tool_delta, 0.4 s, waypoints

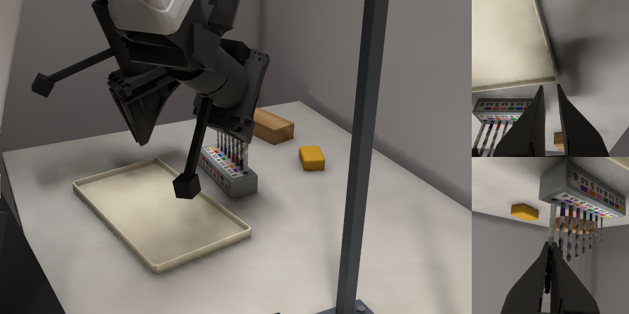R 12 331 732, 39 57 72, -87 -2 49, 5. L -138 360 799, 31 95 7, -45 8 89, 15. Camera 417, 0 44 90, 100 0 0

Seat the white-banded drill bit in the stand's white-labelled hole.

R504500502500501500495 L500500500500500500500
